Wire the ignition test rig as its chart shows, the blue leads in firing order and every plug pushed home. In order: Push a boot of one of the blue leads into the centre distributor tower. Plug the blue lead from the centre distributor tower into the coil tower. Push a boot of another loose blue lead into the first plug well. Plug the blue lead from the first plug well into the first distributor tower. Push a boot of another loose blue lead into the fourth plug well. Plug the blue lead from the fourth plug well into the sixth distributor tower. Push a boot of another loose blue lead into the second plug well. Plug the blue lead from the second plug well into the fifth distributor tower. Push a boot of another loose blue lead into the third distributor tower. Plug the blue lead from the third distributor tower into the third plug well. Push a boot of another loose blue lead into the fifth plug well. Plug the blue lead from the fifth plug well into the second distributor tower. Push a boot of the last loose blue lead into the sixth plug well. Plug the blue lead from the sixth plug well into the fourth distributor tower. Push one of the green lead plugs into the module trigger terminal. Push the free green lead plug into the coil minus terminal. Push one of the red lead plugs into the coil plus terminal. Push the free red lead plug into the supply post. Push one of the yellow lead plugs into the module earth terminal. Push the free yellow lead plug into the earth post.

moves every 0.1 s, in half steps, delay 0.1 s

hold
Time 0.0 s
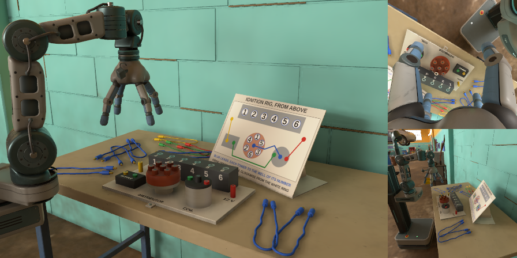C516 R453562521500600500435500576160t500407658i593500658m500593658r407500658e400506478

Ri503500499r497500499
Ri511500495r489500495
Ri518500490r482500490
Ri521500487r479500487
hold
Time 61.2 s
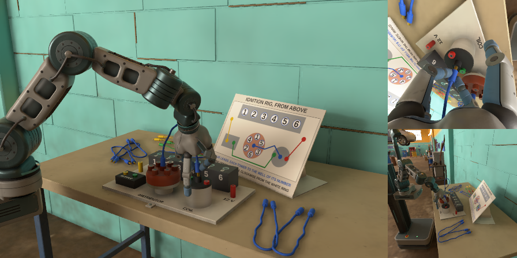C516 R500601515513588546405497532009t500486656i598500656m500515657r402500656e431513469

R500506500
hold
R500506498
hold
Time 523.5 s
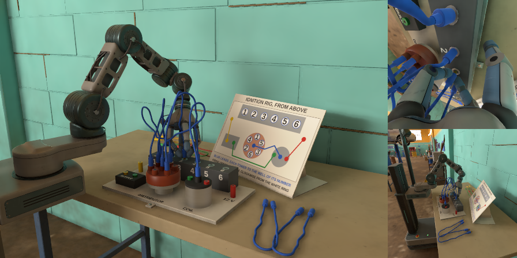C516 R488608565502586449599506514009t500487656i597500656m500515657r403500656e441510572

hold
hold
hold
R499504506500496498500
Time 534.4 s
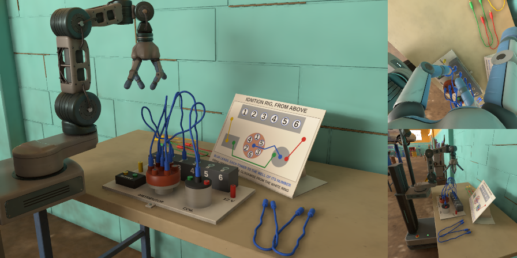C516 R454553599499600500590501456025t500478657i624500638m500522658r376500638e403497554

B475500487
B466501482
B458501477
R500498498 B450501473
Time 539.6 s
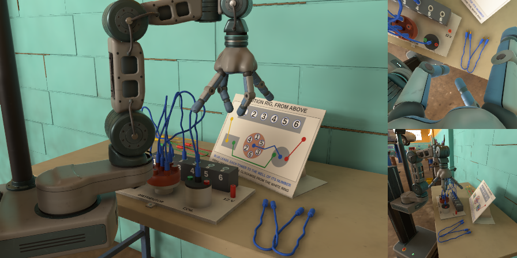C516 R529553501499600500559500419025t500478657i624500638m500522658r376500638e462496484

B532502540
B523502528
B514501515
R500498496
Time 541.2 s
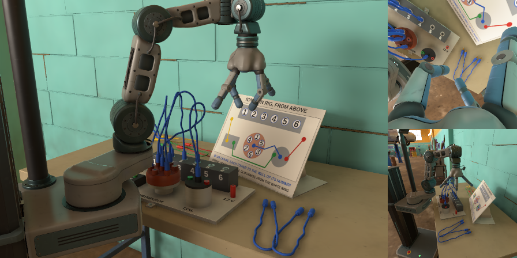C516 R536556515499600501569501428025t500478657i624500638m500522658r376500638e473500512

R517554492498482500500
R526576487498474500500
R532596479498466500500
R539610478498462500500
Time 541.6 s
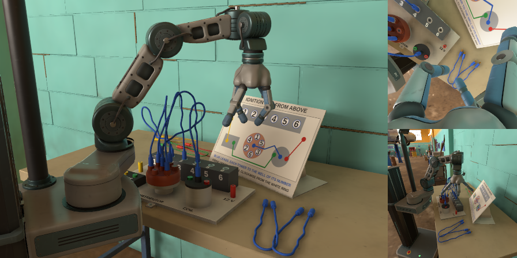C516 R541571512499600500582501442025t500478657i624500638m500522658r376500638e481514519

R541614476500460498500
R541614478500458498500
R541614478500458498500
R538606482500462498500
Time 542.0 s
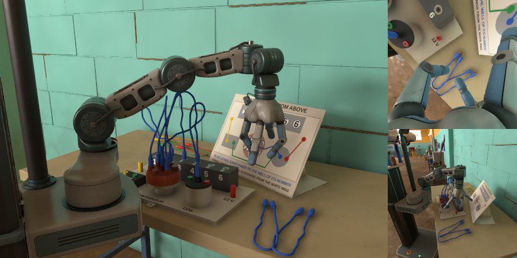C516 R549595508499600500595501469025t500478657i624500638m500522658r376500638e489539517

R534592483500466498500
R526570487500474496500
R519548490500482496500
R513526495500490498500
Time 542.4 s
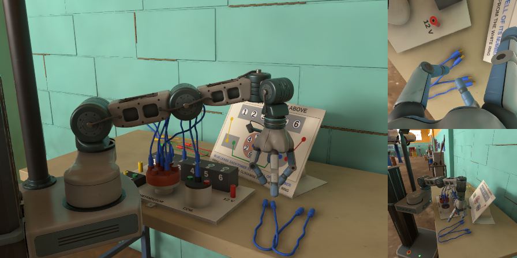C516 R555611505500600500599500489025t500478657i624500638m500522658r376500638e492555516

R506510499
hold
hold
hold
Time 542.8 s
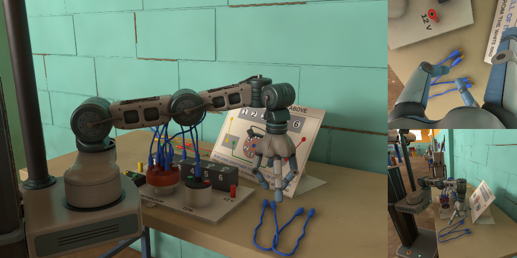C516 R556612504500600500600500490025t500478657i624500638m500522658r376500638e493556515

hold
R500500500
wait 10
R502498496498500500500
R507498493496500502500
R511496489494500503500
R514494483492498503500
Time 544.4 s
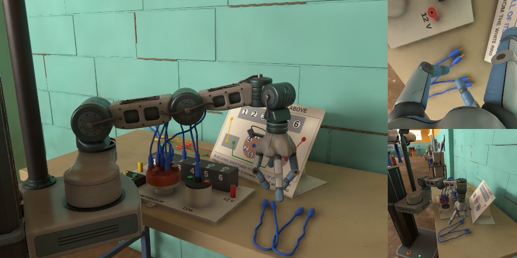C516 R556612503499600498600501490025t500478657i624500638m500522658r376500638e494554516

R518490480490498503500
R520490478487498505500
R525490476488498503500
R524490478490498501500
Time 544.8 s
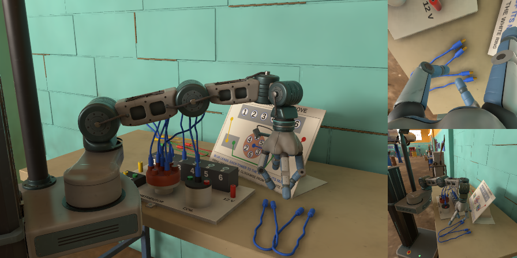C516 R560610499496599490600503492025t500478657i624500638m500522658r376500638e499547516

R520490480490498501500e497438486
R518494486492498499500e486402476
R511496493496498498500e490406479
R508500499500498496500e498428482
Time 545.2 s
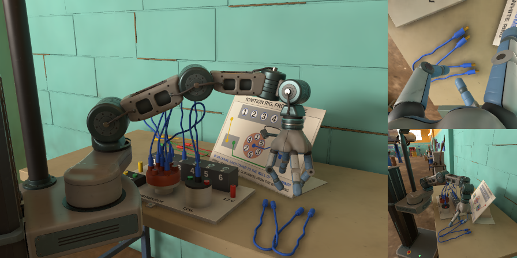C516 R564609495496598483600503493025t500478657i624500638m500522658r376500638e500531513

R502504504504498496500e494440481
R493502509509498495500e492442479
R484506516511500495500e488446481
R480510520512502497500e486452480
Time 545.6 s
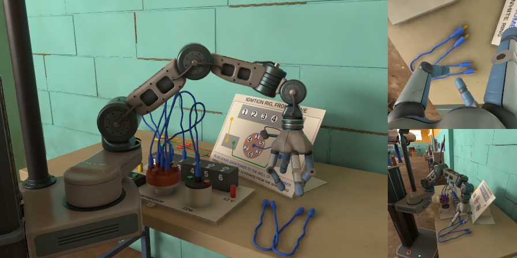C516 R564610496498599486600501494025t500478657i624500638m500522658r376500638e498519509

R476508522514502497500e488456479
R474506521514502497500e486466482
R474506521512504499500e490470485
R476506520510504501500e491476487
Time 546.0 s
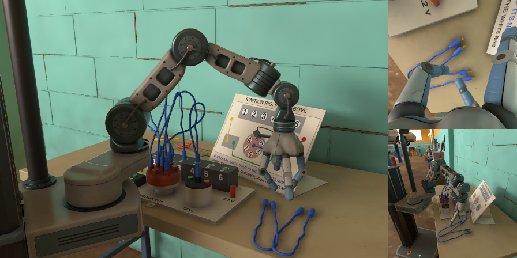C516 R559612501500600495600499492025t500478657i624500638m500522658r376500638e496511506

R482504514510502501500e493486489
R489502507e495492493
R494500503
R500500502502500500500
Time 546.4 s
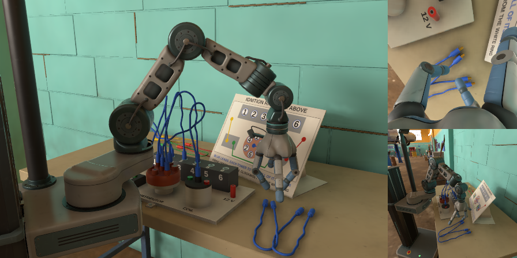C516 R556613504500600500600500491025t500478657i624500638m500522658r376500638e495509505

R500500500
hold
hold
R504510504
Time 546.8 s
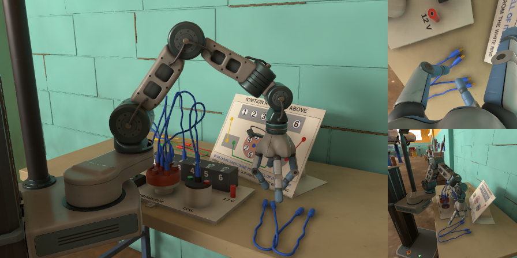C516 R556613504500600501600500491025t500478657i624500638m500522658r376500638e495509504

R509524511500498500500
R514540520498496500500
R518554524498494500500
R514552520
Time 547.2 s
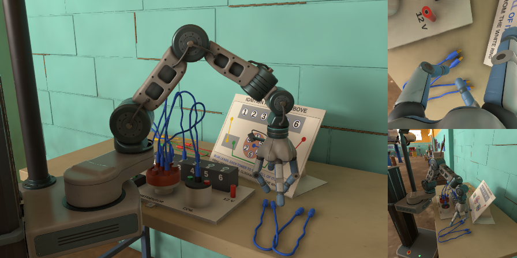C516 R558619507500600500600500493025t500478657i624500638m500522658r376500638e500513506

R507540509
R498526502
R494518501
R494512501
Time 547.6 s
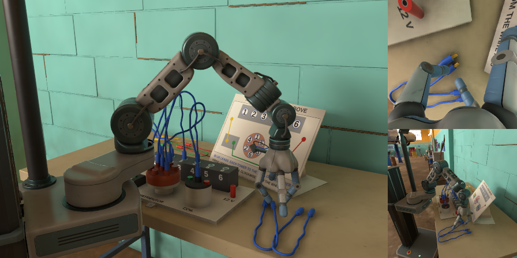C516 R559627509500600500600500494025t500478657i624500638m500522658r376500638e503516507

R494512501
R490512501500498500500
R488508501
hold
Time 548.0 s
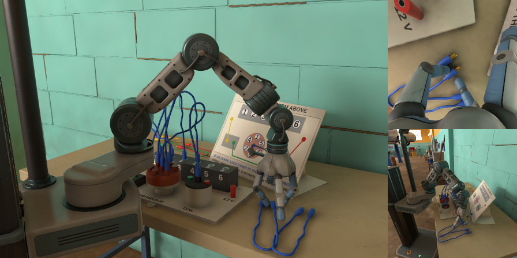C516 R557629510500600500600500495024t500479657i624500638m500522658r376500638e503517507

R496500500
hold
hold
R500500500
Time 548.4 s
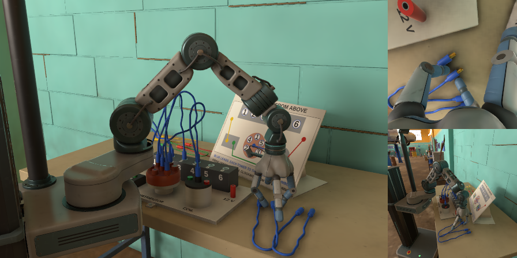C516 R556629510500600500600500495024t500478657i624500638m500522658r376500638e503516507

hold
hold
Rt500505500m500495500
hold
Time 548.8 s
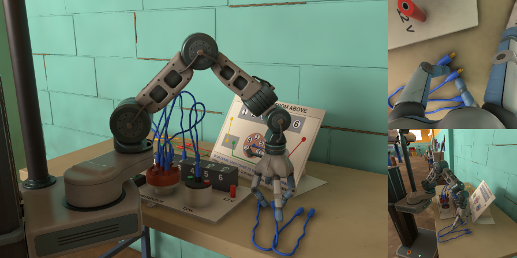C516 R556629510500600500600500495023t500479657i624500638m500521658r376500638e503516507

Rt500505500m500495500
Rt500505500m500495500
Rt500505500m500494500
Rt500501500m500499500
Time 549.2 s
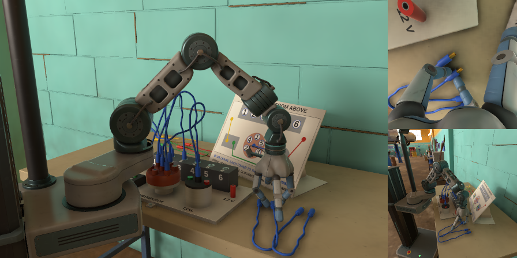C516 R556629510500600500600500495013t500485658i624500638m500516658r376500638e503516507

Rt500503498i499500501m500494497r501500501
Rt500506496i496500503m500488493r504500503
R500498500t500509495i493500506m500485492r507500506
R500486500
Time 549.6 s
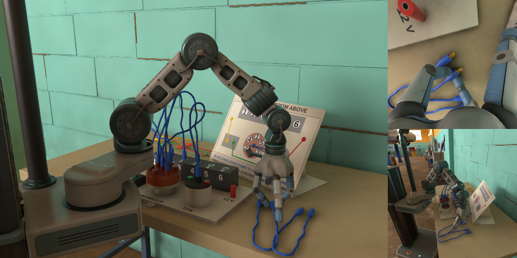C516 R556629510500600500600500495011t500485657i622500640m500515658r378500640e503516507

R500468500t500509496i493500505r507500505
R500446500500502500500i493500505r507500505
R500426502500504500500i493500505r507500505
R498408504500506500500i493500505r507500505
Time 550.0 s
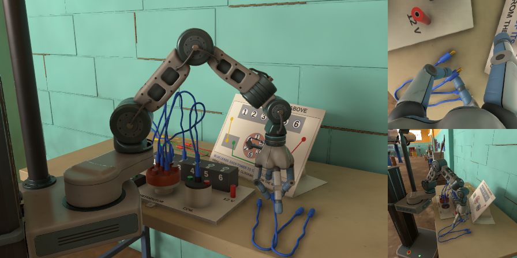C516 R556619510500600500600500493010t500486657i613500647m500515657r387500647e498512507

R490406515500510502500i493500505r507500505
R472420537498518502500i493500504r507500504
R455444562498524502500i493500504r507500504
R443472579496526504500
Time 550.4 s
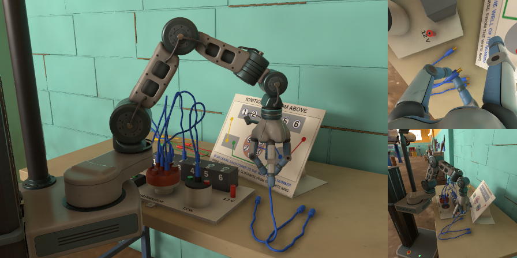C516 R551602517500600499598500481010t500486657i605500652m500515657r396500652e486505510

R439492582496528504500i494500503r506500503
R439500584496528504500
R437498586496528502500
R437500586496528502500i497500501r503500501
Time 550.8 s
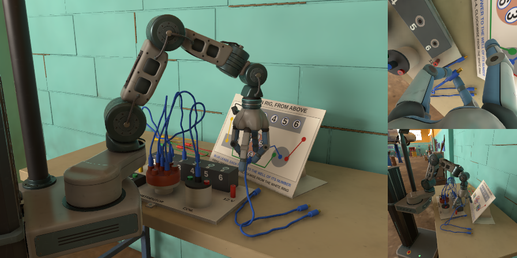C516 R538601535498600496592501461010t500486657i599500655m500515657r401500655e477504518

R439504582496526502500e464508540
R444514575496524504500
R455522562494520503500
R476532534
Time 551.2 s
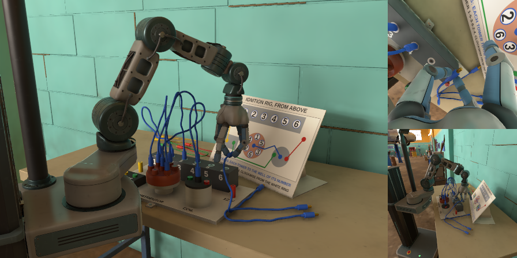C516 R526603551495600492584500445010t500486657i597500656m500515657r403500656e472506526

R493532513498504502500
R498518502
hold
hold
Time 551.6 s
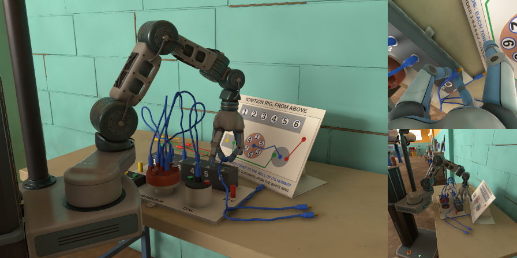C516 R525608552494599491583500444010t500486657i597500656m500515657r403500656e473508528

R500500498
hold
hold
hold
